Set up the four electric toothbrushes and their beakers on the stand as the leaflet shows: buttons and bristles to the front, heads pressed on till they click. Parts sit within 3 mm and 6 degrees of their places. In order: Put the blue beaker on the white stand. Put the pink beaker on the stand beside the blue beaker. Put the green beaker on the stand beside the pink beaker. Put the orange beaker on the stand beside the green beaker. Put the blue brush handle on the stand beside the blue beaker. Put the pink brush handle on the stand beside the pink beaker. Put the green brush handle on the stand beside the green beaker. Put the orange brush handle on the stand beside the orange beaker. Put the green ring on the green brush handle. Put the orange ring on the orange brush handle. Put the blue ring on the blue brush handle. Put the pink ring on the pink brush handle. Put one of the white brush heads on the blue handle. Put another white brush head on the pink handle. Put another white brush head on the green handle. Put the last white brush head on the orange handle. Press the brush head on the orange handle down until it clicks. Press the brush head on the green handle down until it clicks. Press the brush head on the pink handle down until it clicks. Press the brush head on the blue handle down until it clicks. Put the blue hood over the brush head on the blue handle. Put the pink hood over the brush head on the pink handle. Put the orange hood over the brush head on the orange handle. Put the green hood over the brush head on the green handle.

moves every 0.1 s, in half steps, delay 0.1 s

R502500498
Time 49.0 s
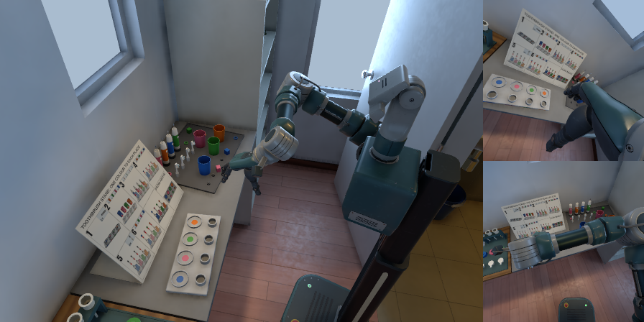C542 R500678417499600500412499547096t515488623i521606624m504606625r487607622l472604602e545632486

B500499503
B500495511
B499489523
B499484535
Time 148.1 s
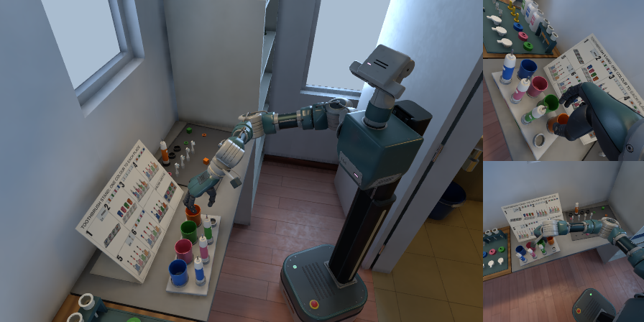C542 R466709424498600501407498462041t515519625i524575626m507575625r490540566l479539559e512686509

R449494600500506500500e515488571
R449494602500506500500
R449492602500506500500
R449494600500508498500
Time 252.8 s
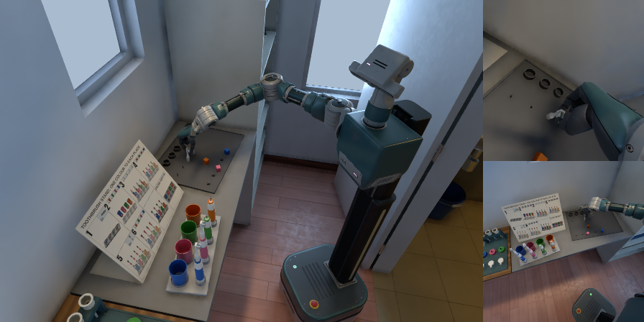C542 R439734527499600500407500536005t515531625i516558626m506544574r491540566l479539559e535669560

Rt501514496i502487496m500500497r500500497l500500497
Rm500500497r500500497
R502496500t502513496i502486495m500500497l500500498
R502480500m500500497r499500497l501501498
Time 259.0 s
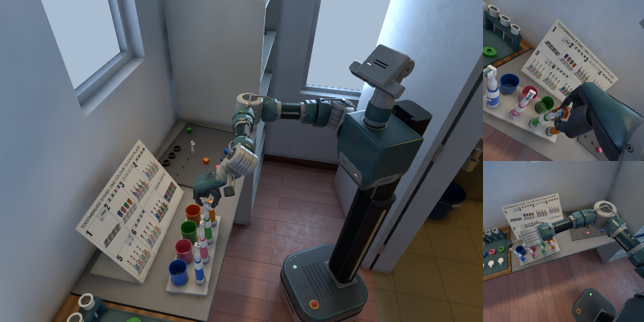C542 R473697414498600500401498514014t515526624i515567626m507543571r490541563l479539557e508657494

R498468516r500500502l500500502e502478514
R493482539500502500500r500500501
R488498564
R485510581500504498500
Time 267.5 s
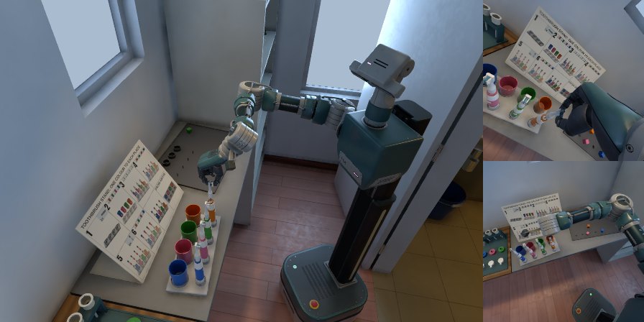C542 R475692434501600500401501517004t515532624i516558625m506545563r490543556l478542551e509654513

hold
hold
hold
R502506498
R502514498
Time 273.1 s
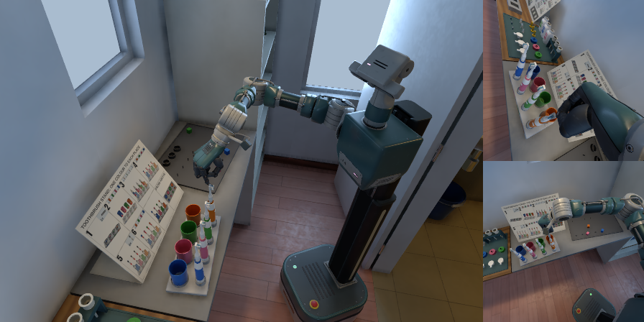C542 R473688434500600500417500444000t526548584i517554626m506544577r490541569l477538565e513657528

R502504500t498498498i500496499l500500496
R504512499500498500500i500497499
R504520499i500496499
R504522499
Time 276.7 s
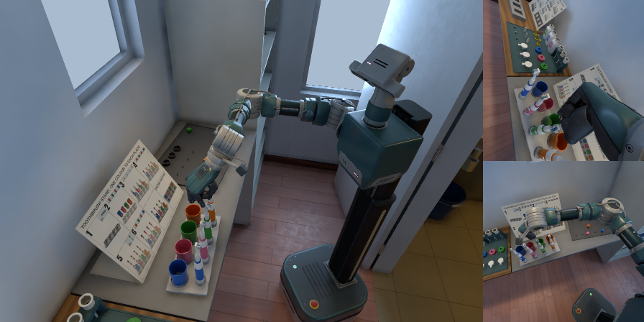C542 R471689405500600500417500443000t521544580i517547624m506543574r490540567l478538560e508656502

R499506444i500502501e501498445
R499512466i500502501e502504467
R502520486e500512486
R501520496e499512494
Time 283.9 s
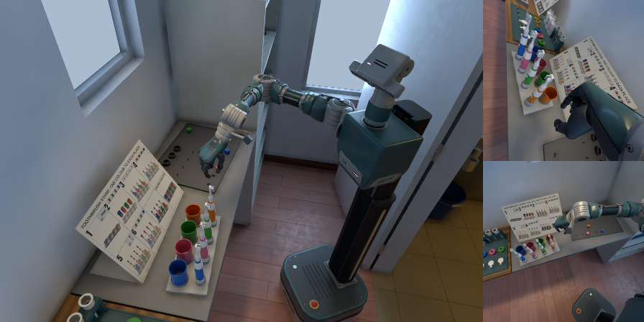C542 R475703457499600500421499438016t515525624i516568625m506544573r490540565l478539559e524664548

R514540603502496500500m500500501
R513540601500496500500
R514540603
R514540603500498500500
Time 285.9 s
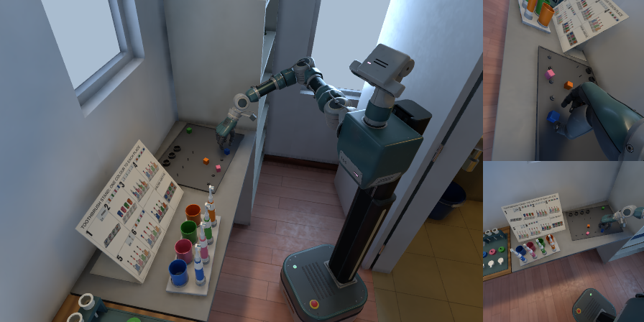C542 R483739542500600500426500433019t515523625i515571625m506544574r490540566l479539560e573659580

hold
hold
R504506499500498500500
R506514499
R504522499
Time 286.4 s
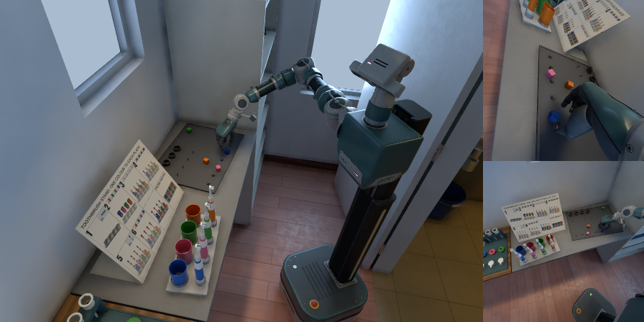C542 R483741542500600501426500432019t515523625i515571625m506544574r490540566l479539560e573659580

R504524499t500504500i500498500
R502522498t500506500i500496500
R502520498
Rt500505500i500496500
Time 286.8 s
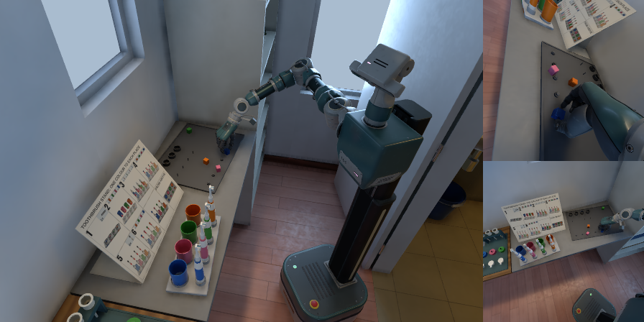C542 R484745542500600500426500432014t515527625i515568625m506544574r490540566l479539560e571660579

Rt500504500i500496500
Rt500504500i500496500
R504498497t500505500i500496500
Rt500505500i500495500
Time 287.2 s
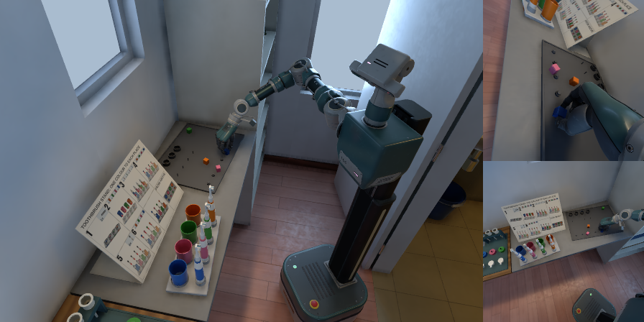C542 R483747542500600500426500432007t515532625i515564625m506544574r490540566l479539560e570660579

Rt500503499i500497499
Rt501510496i502489496m500500498r500500498l500500498
Rt502517493i503483493m500500497r500500497
Rt502520493i503482494m500500497l501500497
Rm500500497r500500497
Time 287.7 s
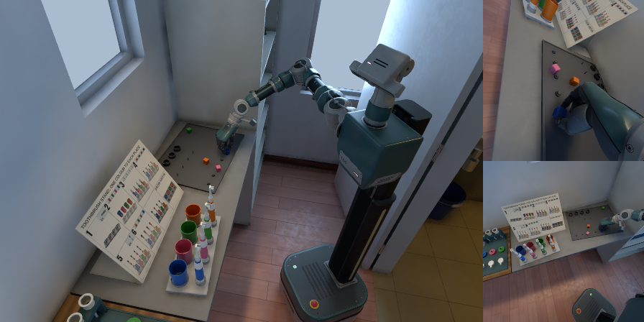C542 R484747542500600500426500432004t515534624i516562625m506544573r490540564l479539558e570660579

R502494498t502519493m500500497r500500497l501501497
R501478494i503482493m500500497r500500497
R500460488500498502500m500500497r500500497l500500498e511502505
R497446466498494502500m500500497r500500497l500500498
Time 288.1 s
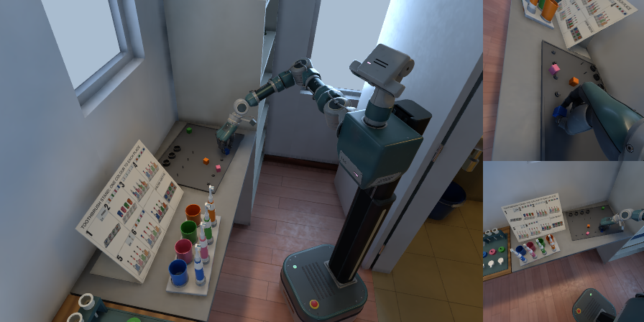C542 R483745542500600500426500432004t516535624i516563625m506544569r490540561l479540555e571660579

R492440441496492503500
R483442416494492501500m500500497r499501498l500501498
R477448404494490501500
R472454399494488503500
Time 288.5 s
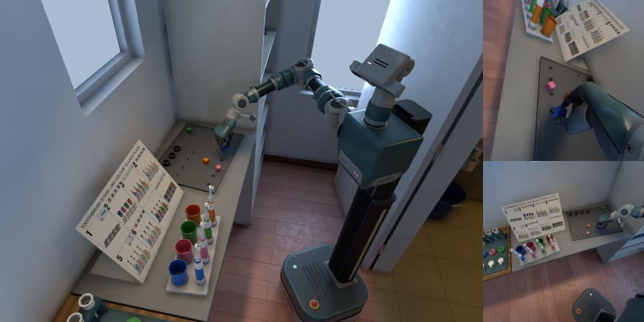C542 R481734531499600498429498429004t516535624i516562625m506544566r490540558l479540553e570661579

R470456397494488503500m500501498r500501499l500501499
R468458395492488503500
R470458395492488503500
R470458397492488503500t502518494r500502499
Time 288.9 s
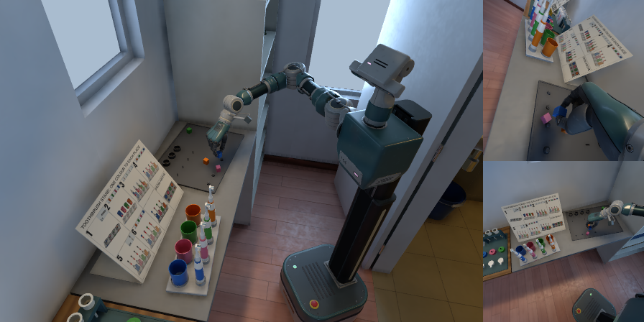C542 R475725510498600494436494424004t516535624i516562625m506545563r490542557l478542552e559664575

R472458397492488503500e430508463
R474458397492486501500e432504459
R476456394492486503500e431498455
R478458394492486503500e435506450
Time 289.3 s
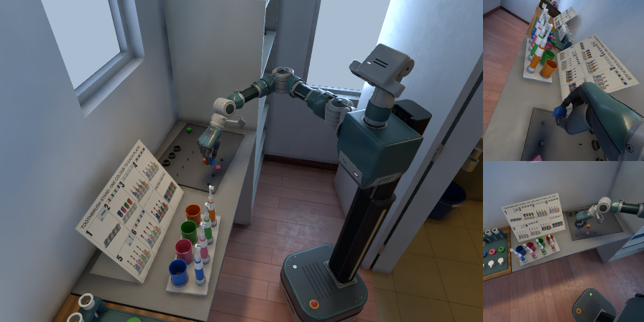C542 R468716486497599487444488418004t515534624i516562625m506545563r490543556l478542551e542666565

R482456393492486503500e439504450
R488460395490486501500e443502447
R490456392490486501500
R494458392492486501500
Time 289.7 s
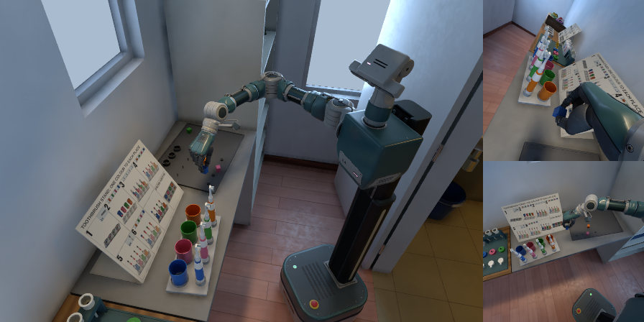C542 R464708467498598482452483414004t515534624i516562625m506545563r490543556l478542551e532666557

R496458392492486501500
R502458393492488501500
R506458392490488501500e455490431
R508458392490486501500
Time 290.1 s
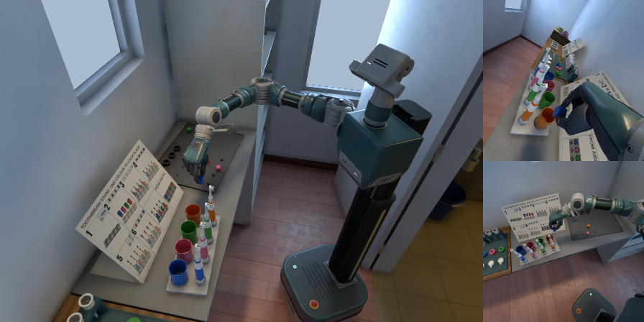C542 R463700445500597476460478411004t515534624i516562625m506545563r490543556l478542551e521666543

R510458392492486501500
R512458391492488501500
R514460391492488501500
R514460391492488501500e473492415
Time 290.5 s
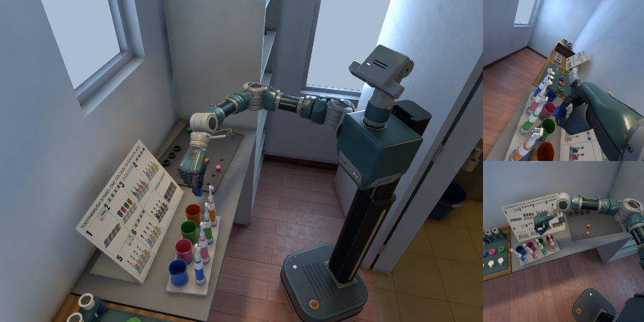C542 R465691422502596471469473409004t515534624i516562625m506545563r490543556l478542551e513664528

R514462391492488499500e474490409
R514464391492490499500e481490406
R514472393492490499500e487496405
R511484400494490501500e491500404
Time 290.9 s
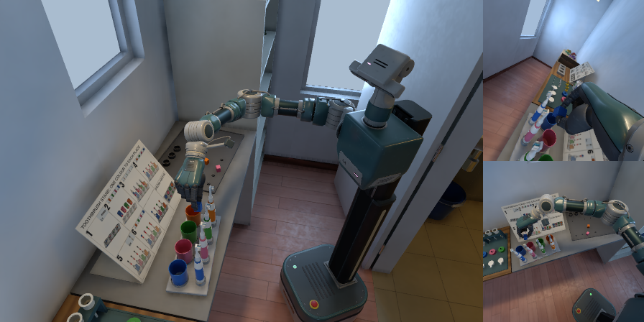C542 R467684400506594466476468408004t515534624i516562625m506545563r490543556l478542551e508662509

R506500412496492501500t503518493e496508412
R503518433496494501500e501514433
R502530455496496501500
R503530475
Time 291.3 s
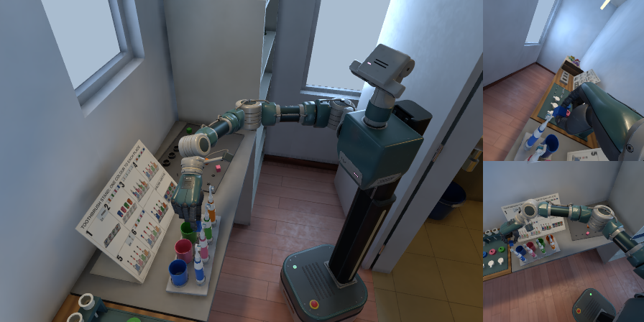C542 R469684382508593464482466408004t516534624i516562625m506545563r490543556l478542551e508662492

R503524490498498500500
R503516496
R502508498
hold
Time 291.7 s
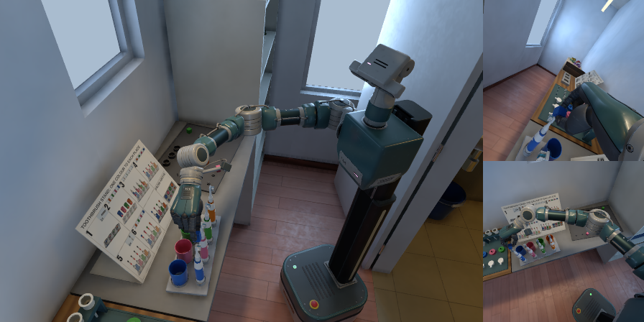C542 R469689379509592463483464408004t516534624i516562625m506545563r490543556l478542551e508666489

R504500499
hold
hold
hold
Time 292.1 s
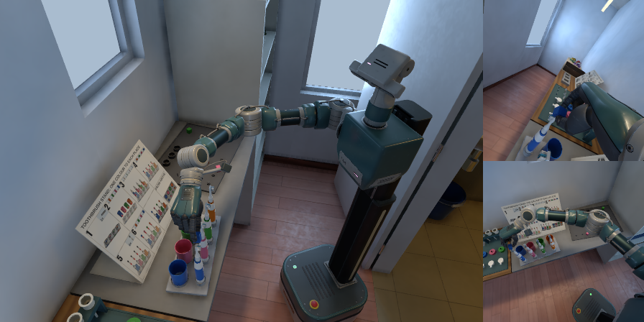C542 R469689379509592462483464408004t516534624i516562625m506545563r490543556l478542551e508666489

hold
R502510498498500502500
R499520496
R501520496498500502500
R503508494
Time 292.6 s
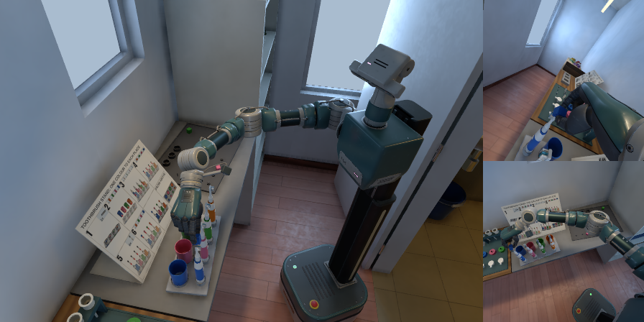C542 R468692378508592462484463408004t516534624i516562625m506545563r490543556l478542551e508667489

R507502491
R509500489
R510500487504500501500
R510498487510500503500
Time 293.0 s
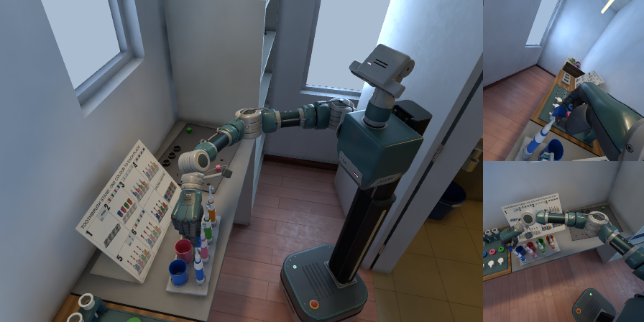C542 R469693377508592461484463409004t516534624i516562625m506545563r490543556l478542551e508668488

R510498487519500506500
R509500489527500506500
R507504491531500508500
R505508493533500508500
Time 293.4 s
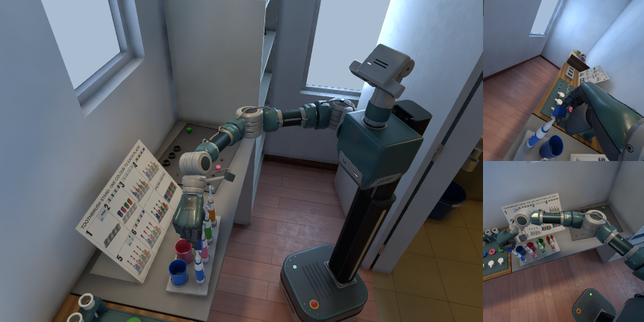C542 R470693375504597475485476404004t516534624i516562625m506545563r490543556l478542551e509663483

R503510494533500508500
R501512496533500508500
R502512498523500505500
R500512502
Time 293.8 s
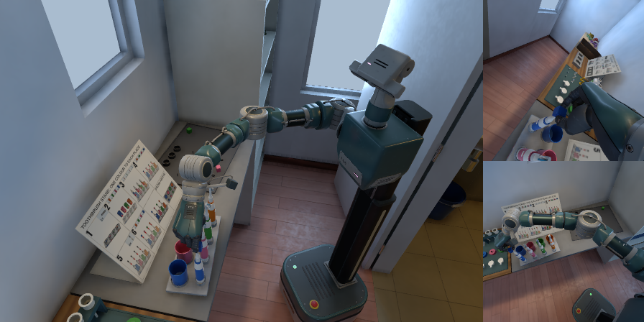C542 R470696375499600498486498401004t516534624i516562625m506545563r490543556l478542551e511657473

R501512504502500502500
R501508504
Re501498496
hold
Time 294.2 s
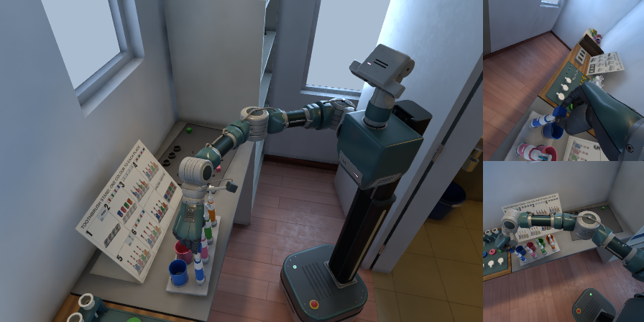C542 R469698375499600500486500401004t516534624i516562625m506545563r490543556l478542551e512656471

hold
hold
Rt501514496i501487496
Rt500505499i500495499
Rt500499500i500501500
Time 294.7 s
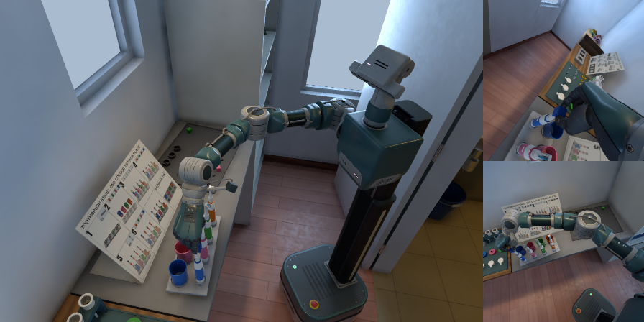C542 R469698376498600500486500401004t516534624i516562625m506545563r490543556l478542551e512656471

Rt500499500i501501500
Rt501498500i501502500
Rt500498500i500502500
Rt500497500i500503500
Rt500495500m500499502r500499502l500499501
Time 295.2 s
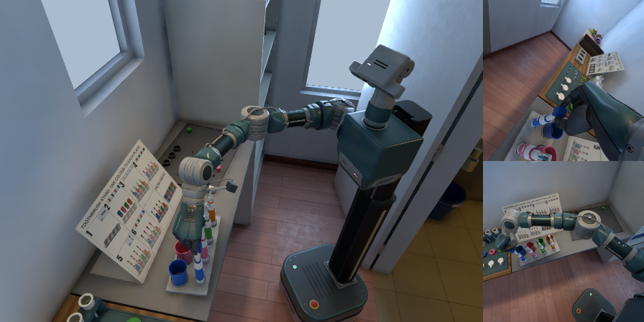C542 R469698375498600500486500401009t516531624i516566625m506545563r490543556l478542551e512656471

Rt499496500i499501500m500499506r500498504l501498503
Rt499497500m500498507r500497505l501497504
R504496499t499497500i499502500m500499507r500499506l501499505
R504480499t499496500i499503500m500500505
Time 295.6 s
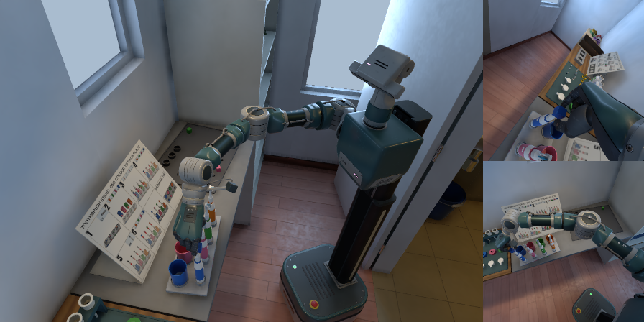C542 R469698375498600500486500401014t516526624i515567625m506543569r490541560l479539555e512656471

R502460502i500503500r500501503l500500503
R504446514500506500500m500500502r500500502
R502446530500510500500m500500502l500500502
R497462557500514500500r500499501e488474560
